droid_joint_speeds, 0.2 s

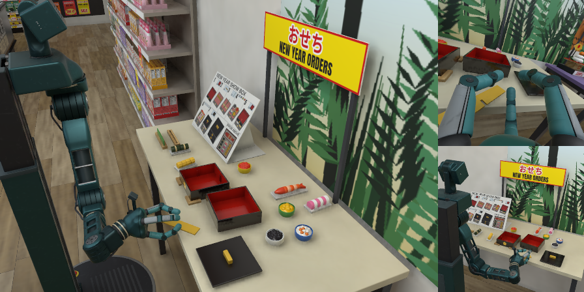R joints 96 16 85 106 -111 25, 281 -408 70, 93 -35 4, -34 -91 -23, 32, tips 0 -24 153, 21 12 152, -21 12 152. Torso joints 560. Base. Camera 23 -1230 810, 39 78 -49, 89 -46 -2

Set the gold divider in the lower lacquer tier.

[0.04, 0.11, -0.51, 0.68, -0.04, 1.32, 0.78, 0.000, 0.000, 0.000, 0.000, 0.000, 0.000, 0.000, 0.000, 0.000, 0.000, 0.000, 0.000, 0.00]
